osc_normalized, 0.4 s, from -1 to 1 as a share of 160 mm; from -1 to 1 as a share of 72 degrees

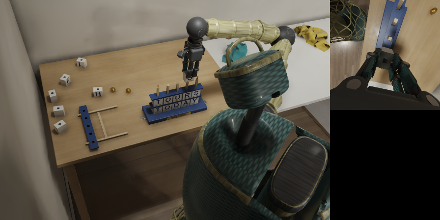R 449 -339 251, 0 1 -100, 85 -53 0, 31. Base. Camera -58 623 1178, 36 -56 -75, -80 -60 6

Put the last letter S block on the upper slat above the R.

[0.005, 0.000, -0.076, -0.002, -0.006, 0.012, 0.63, 0.000, 0.000, 0.000]
